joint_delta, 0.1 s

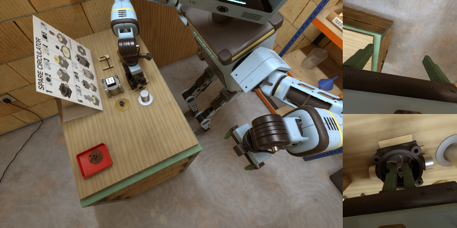R joints 138 27 -115 105 -74 72 -108, 477 -111 63, 0 0 -100, 1 100 0, 15. L joints 59 114 -12 121 119 -98 23, 307 463 231, 0 0 -100, 0 100 0, 110. Torso joints 406. Base. Camera 589 470 838, -21 -36 -91, -89 46 3

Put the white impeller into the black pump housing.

R500500500500500500500512
